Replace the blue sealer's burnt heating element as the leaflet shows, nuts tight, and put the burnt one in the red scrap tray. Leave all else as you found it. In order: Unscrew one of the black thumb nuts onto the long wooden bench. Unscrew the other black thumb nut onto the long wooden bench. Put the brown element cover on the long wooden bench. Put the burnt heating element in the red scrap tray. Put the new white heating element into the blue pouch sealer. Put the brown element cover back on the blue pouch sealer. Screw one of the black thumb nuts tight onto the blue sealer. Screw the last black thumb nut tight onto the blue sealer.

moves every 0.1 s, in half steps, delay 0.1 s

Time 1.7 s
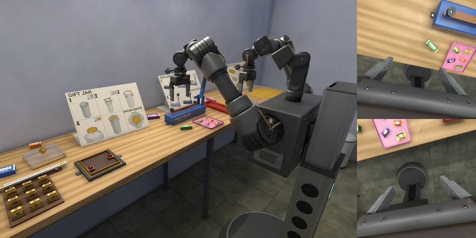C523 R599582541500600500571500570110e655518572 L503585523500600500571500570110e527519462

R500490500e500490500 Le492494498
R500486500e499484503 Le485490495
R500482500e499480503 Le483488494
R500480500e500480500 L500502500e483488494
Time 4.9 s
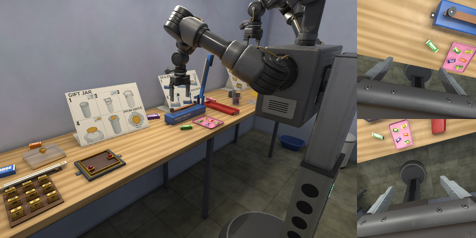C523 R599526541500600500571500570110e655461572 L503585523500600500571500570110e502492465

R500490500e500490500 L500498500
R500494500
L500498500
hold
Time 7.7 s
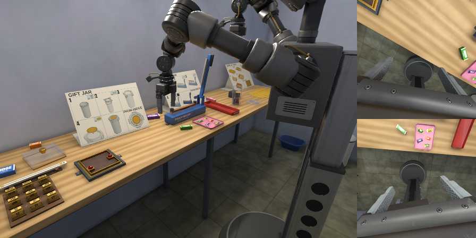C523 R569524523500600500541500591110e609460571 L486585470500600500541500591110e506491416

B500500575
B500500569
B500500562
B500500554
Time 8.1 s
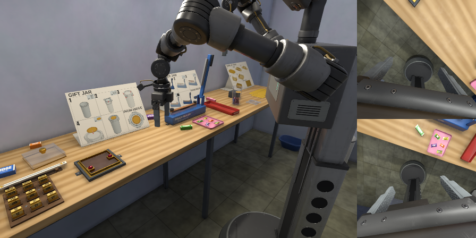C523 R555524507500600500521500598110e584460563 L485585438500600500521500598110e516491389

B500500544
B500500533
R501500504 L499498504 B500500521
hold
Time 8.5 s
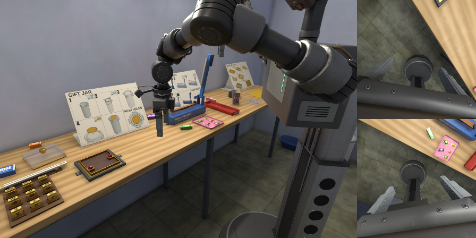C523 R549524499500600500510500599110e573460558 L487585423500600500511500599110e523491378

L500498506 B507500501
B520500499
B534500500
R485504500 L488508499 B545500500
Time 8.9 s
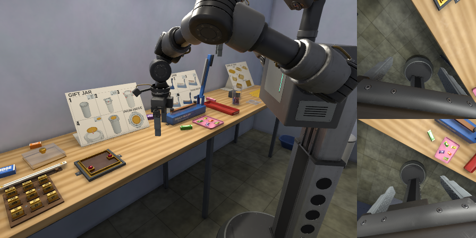C523 R544524500499600500510500599110e565460558 L481584424499600500510500599110e515491378

B554500499
B560500499
B561500499
B559500499
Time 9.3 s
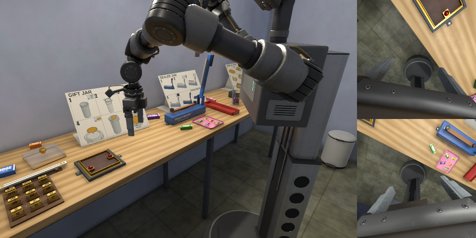C523 R517524502500600500510500599110e540460561 L454585427500600500510500599110e490491381

B554500499
B545500500
B533500500
B520500500
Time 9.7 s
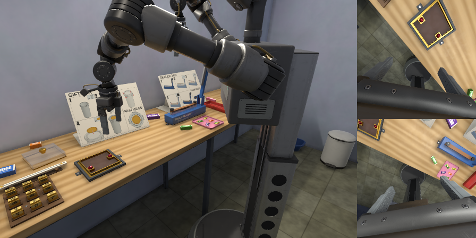C523 R496525505500600500511500599110e521460563 L434586429501600500511500599110e471491383

B507500499
B500500494
B499500487
B499500478
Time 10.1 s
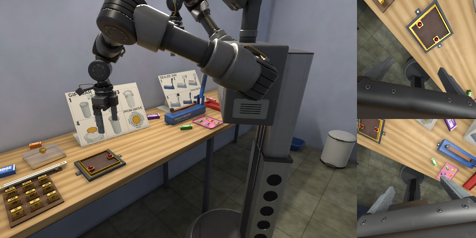C523 R497524506500600500512500599110e521460565 L433585432500600500512500599110e468491386

B500500470
B500500462
L499500504 B500500455
R506498503 B500500448
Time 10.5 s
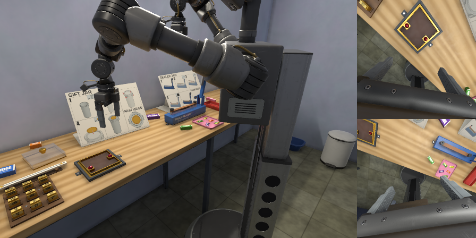C523 R502525515500600500523500597110e533460570 L430585448500600500523500597110e461491398

B500500442
B500500436
L500500502 B500500432
B500500427
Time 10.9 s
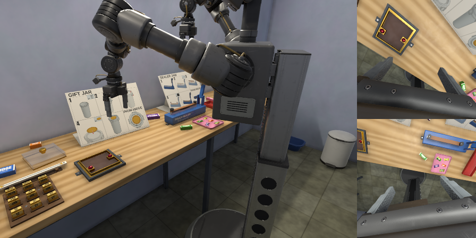C523 R515524529500600500541500591110e556460577 L432585476500600500541500591110e452491422

R502500500 B500500424
B500500420
L502498502 B500500419
B500500416
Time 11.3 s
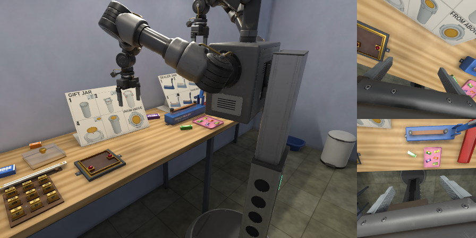C523 R534524542500600500561500579110e585460579 L441585511500600500561500579110e447491453

B500500416
B500500417
B500500418
B500500420
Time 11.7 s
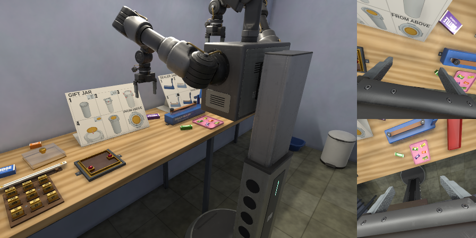C523 R556524551500600500579500561110e615460574 L459585544500600500579500561110e451491486

B500500422
B500500425
B500500431
B500500434
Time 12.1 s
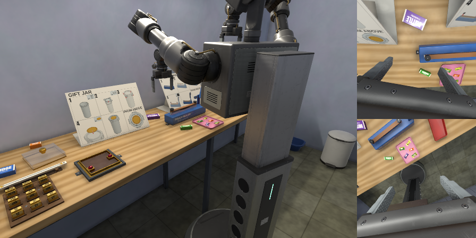C523 R578524553500600500591500542110e640460563 L481585569500600500591500542110e461491514

L500500497 B500500441
B500500446
B500500453
L498500499 B500500460
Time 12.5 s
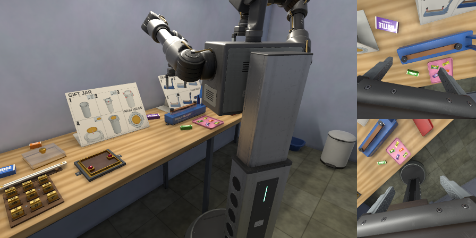C523 R594524552500600500596500527110e657460552 L501585583500600500596500527110e472491533

B500500467
L497500498 B500500476
R496500499 B500500484
L496500500 B500500492
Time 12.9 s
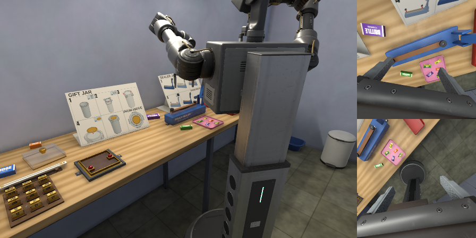C523 R602524551500600500598500519110e664460546 L511585588500600500598500519110e478491541

L496500500
hold
hold
hold
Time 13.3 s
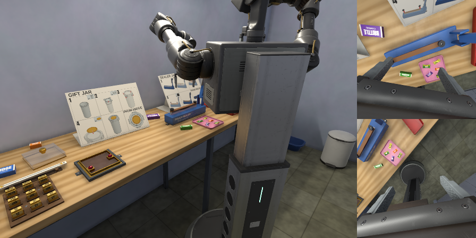C523 R602524551500600500598500519110e665460545 L511585589500600500598500519110e478491541

hold
L498502496500506500500
L492506493500512500494e487510499
L490510489500520500500e478518498
L488512486500526500488e475522499
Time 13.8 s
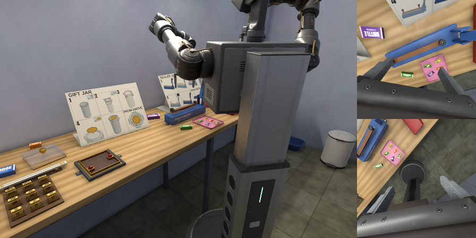C523 R602524551500600500598500519110e664460545 L510586588500600500599500511107e475493541

L484514483500532500500
L484516481500536500494
L482518480500540500500
L483518478500540500495
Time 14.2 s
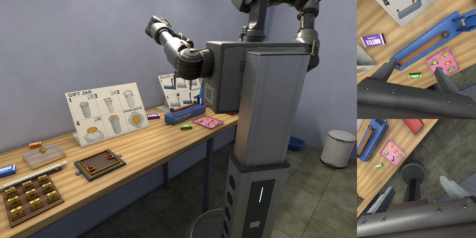C523 R602524551500600500598500519110e664460545 L507589584500600500599500487092e471495540

L482518480500540500500
L482516480500540500494
L481518477500540500500
L481518477500540500494
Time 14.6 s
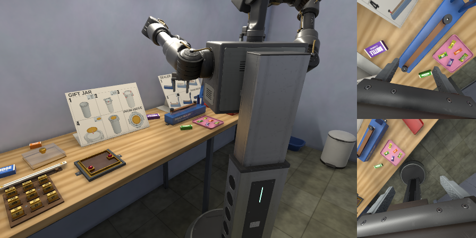C523 R602524551500600500598500519110e664460545 L503593580500600500592500461081e467496538

L481518477500540500500
L482516480500540500494e476516490
L482518480500540500500
L482518480500540500495
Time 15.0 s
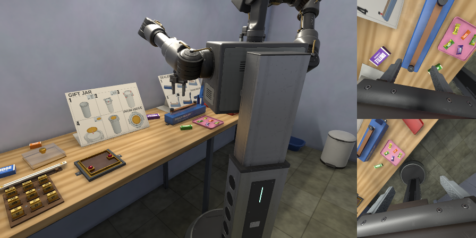C523 R602524551500600500598500519110e665460545 L500596576500600500578500437069e462498536

L482518480500540500500
L483518478500540500494
L483518478500540500500e478514489
L480518479500538500494
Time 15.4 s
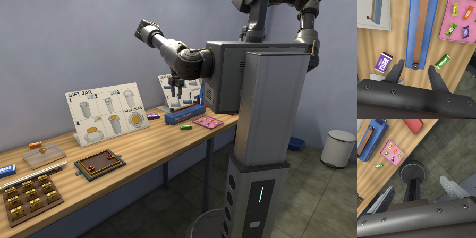C523 R602524551500600500598500519110e664460545 L496600572500600500557500418058e458500534

L480518479500538500500
L482518480500540500495e478516489
L483518478499540502500
L484516481500536500497
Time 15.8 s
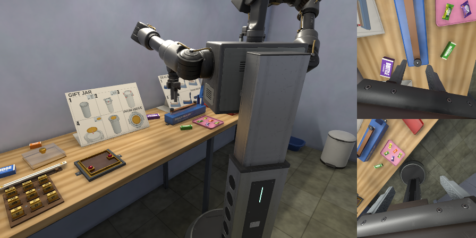C523 R601524551500600500598500519110e664460545 L492604568500600500533500406047e454503531

L486518484500530500500e482522491
L490518489500524500500e483530494
L495524492
L498526496
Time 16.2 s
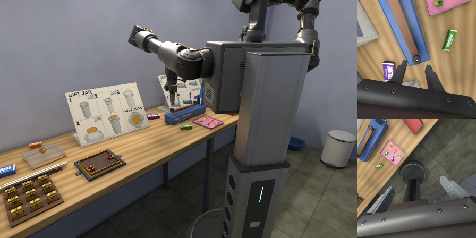C523 R601524551500600500598500519110e664460545 L490607565500600500517500402044e450508530

L498520499
L500508500
hold
hold
hold
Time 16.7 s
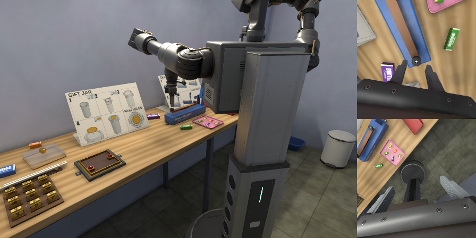C523 R602524551500600500598500519110e664460545 L490610565500600500517500402044e450509531

L500512500500500500494
L500524500500500500492
L500532500
L499530502
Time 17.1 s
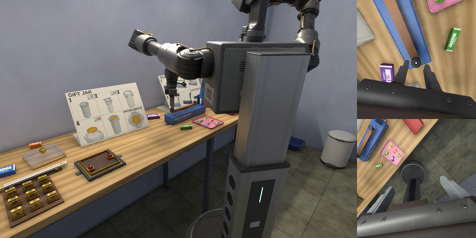C523 R602524551500600500598500519110e664460545 L490614565500600500517500402036e450512531

L500526500
L500522500500508500500
L500514500500548500500
L500506500500588500497e498504499
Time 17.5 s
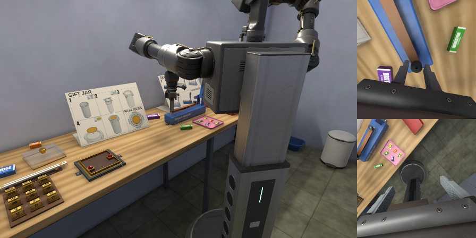C523 R602524551500600500598500519110e664460545 L490618565500600500506500400036e451515533

L500500500500596500500
L498498499500572500465
L500498500500502500500
L500500500500430500500
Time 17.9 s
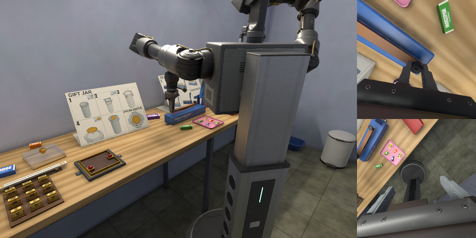C523 R602524551500600500598500519110e664460545 L490618565500600500463500407024e451515532

L500500500500386500500
L500500500500378500500
L500500500502378501500e492514498
L500500500502378501500
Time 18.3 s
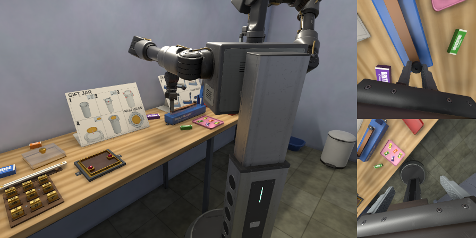C523 R601524551500600500598500519110e664460545 L490618565500600500541500409024e449519532

L500500500500378500500
L500500500500378500500e496512495
L500500500500376500500
L500500500500392500510
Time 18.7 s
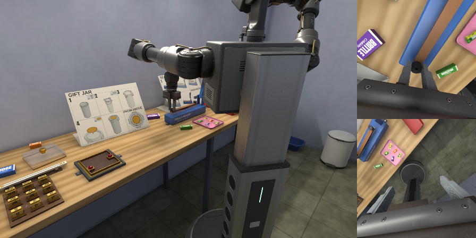C523 R602525551500600500598500519110e664460545 L490618565500600500595499469024e448522531

L500500500500468500500
L500500500500556500500
L500500500500610500500e506482506
L500500500500622500500
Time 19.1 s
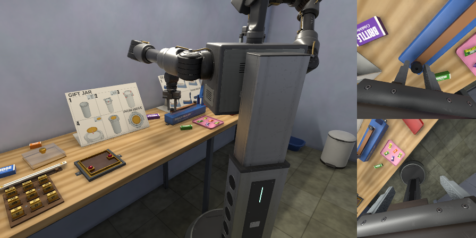C523 R601524551500600500598500519110e664460545 L490618565500600500589499455034e448522531

L502498501502624501500
L501502498500622500500
L500498500500624500500e508478502
L498500499500624500500
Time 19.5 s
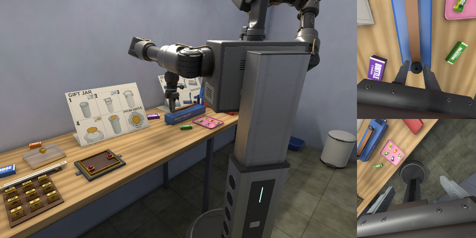C523 R602524551500600500598500519110e665459546 L490618565500600500526500404034e449519532

L501498498500624500500
L501498498500610500466
L500500500500530500500
L500500500500442500500e498502499
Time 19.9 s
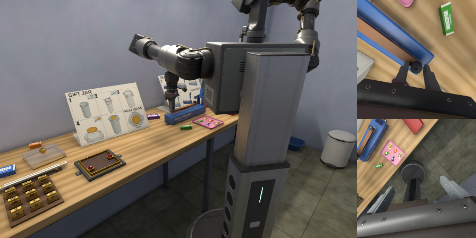C523 R602524551500600500598500519110e664460545 L490618565500600500465500406028e450517532

L500500500500390500500
L500500500500380500500
L500500500500378500500
L500500500500376500500e495512497
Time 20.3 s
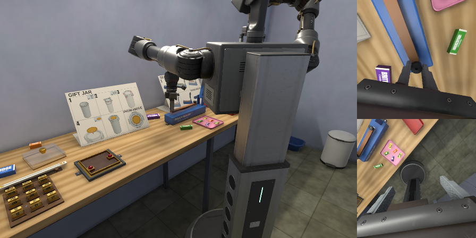C523 R602524551500600500598500519110e664460545 L490618565500600500540500409025e449519531

L500500500500376500500
L500500500500378500500
L500500500500376500500
L500500500500392500510e498512499
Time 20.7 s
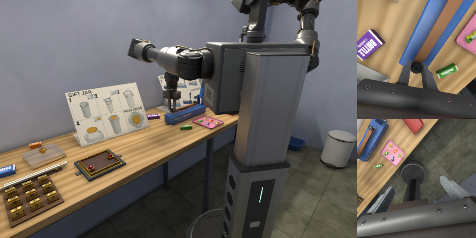C523 R602524551500600500598500519110e664460545 L490618565500600500595500469025e448522531

L500500500500470500509
L500500500500556500500
L500500500500608500500
L500500500500622500500e507480504
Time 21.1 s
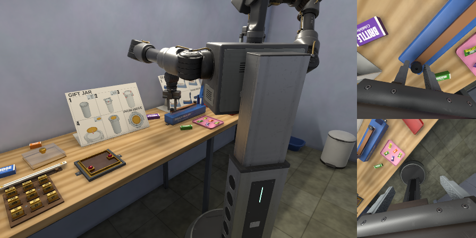C523 R602524551500600500598500519110e664460545 L490618565500600500589500455034e448522531

L500500500500624500500
L501500498500622500500
L501500498500622500500
L500498500502622501500e507482504
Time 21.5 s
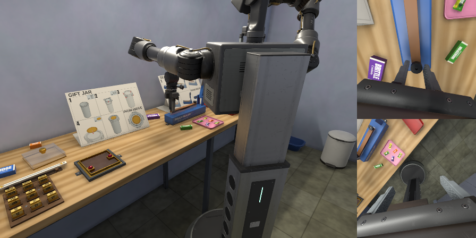C523 R602524551500600500598500519110e664460545 L490618565500600500526500404034e449519532

L500500500502624501500
L500500500500608500466
L500500500500530500500e503496502
L500498500500444500500
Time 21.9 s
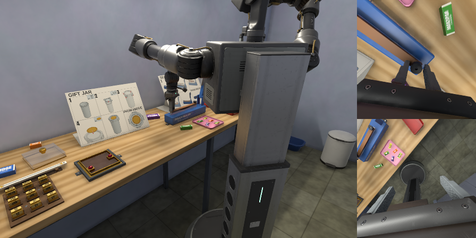C523 R602524551500600500598500519110e664460545 L490618565500600500465500406026e450516532

L500498500500392500500
L500498500500378500500e493514496
L500498500500376500500
L500500500500376500500
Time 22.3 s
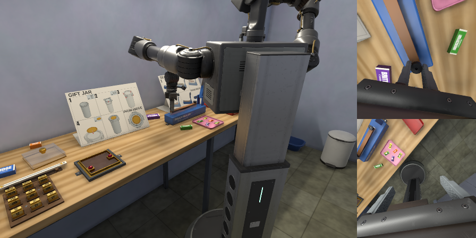C523 R601524551500600500598500519110e664460545 L490618565500600500541500409025e449519532

L500500500500376500500e495512497
L500500500500376500500
L500500500500378500500
L500500500500394500510
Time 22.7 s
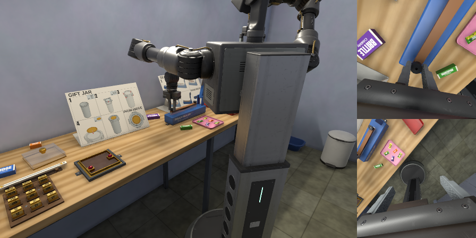C523 R602524551500600500598500519110e664460545 L490618565500600500595500470025e448522531

L500500500500472500509e502502501
L500500500500556500500
L500498500500610500500
L501500498500622500500e505482503
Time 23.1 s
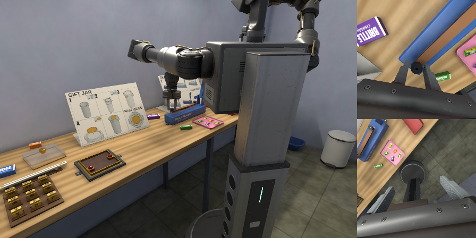C523 R602524551500600500598500519110e664460545 L490618565500600500589500455034e448522531

L501500498500624500500
L500500500500622500500
L500500500500624500500
L500500500500624500500e507482504
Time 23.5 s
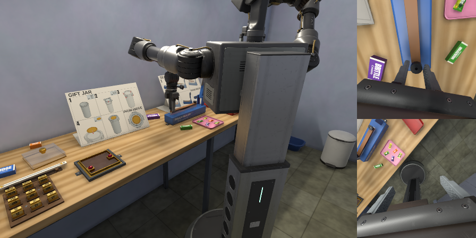C523 R602524551500600500598500519110e664460545 L490618565500600500526500403034e449519532

L500498500500622500500
L500498500500608500466
L501500498500530500500
L500500500500444500500e497506498
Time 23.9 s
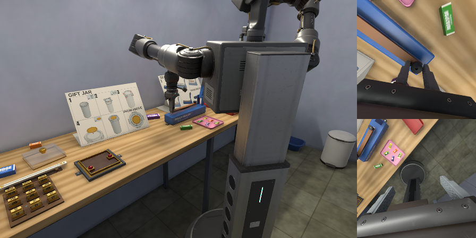C523 R602524551500600500598500519110e665460546 L490618565500600500465500406024e450517532

L500500500500390500500
L500500500500376500500e495512497
L500500500500378500500
L500500500500378500500
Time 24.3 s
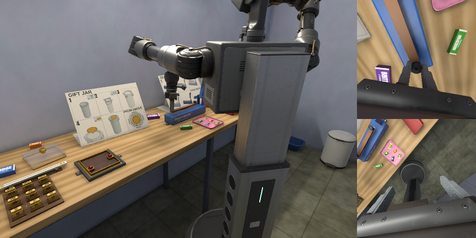C523 R602524551500600500598500519110e664460545 L490618565500600500541500409024e449519532

L500500500500378500500e495514497
L500500500500376500500
L500500500500376500500
L500500500500384500500
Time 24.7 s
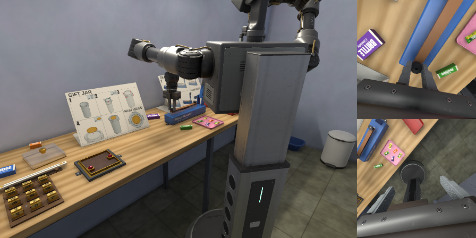C523 R602524551500600500598500519110e664460545 L490618565500600500595500469024e448522531

L500500500500424500500e497506498
L500500500500466500500
hold
hold
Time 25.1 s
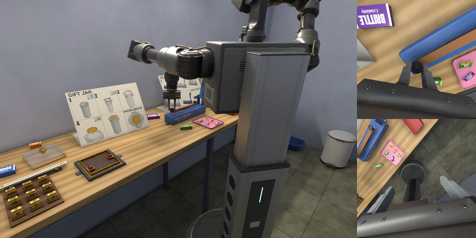C523 R602524551500600500598500519110e664460545 L490618565500600500600500503024e447523531

hold
L500500500500548500510
L500500500500594500500
L500500500500620500500e505484503
